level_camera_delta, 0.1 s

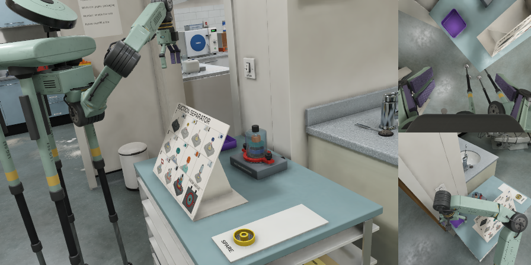R -138 152 1388, 0 100 0, -31 0 -95, 120. Base. Camera 547, -4 32 95, 99 12 0

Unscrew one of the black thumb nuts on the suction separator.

R500500500500500500501 B503483508
